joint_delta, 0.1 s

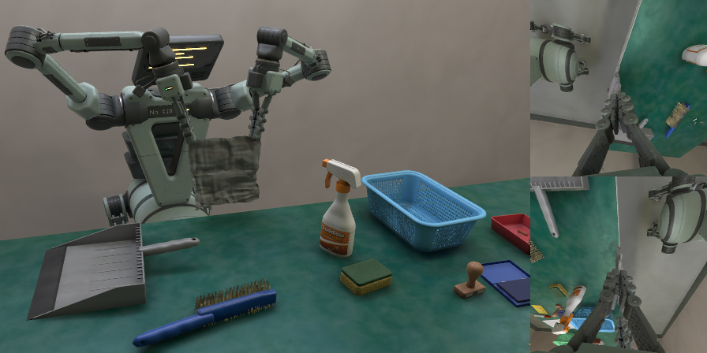R joints 139 31 -110 95 -45 78 -12, 501 -30 228, 10 27 -96, -94 34 0, 1. L joints 128 43 -96 94 122 -96 -10, 515 145 228, 9 -19 -98, 91 42 0, 1. Torso joints 192. Camera 1557 -295 595, -83 38 -40, 40 92 4

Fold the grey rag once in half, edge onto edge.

R499501499502499498500499 L504501493502502505498499
